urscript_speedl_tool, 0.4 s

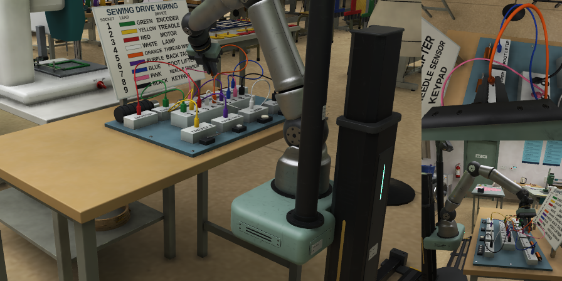R 8 410 1835, 28 80 54, 89 0 -46, 12. Base. Camera 539, 0 34 94, 100 -1 0

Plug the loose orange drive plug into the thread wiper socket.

speedl(in_tool([-0.061, 0.001, 0.081, -0.01, 0.01, 0.00]), a=5)
rq_move(255)
set_base([0.000, 0.000, 0.000])
